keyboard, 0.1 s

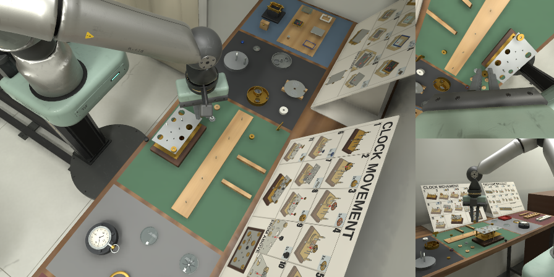R -6 625 392, 0 100 -1, -98 0 -20, 13. Base. Camera 1586, 1 89 46, 100 -1 0

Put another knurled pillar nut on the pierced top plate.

> a4 f1 w2 q6 x13
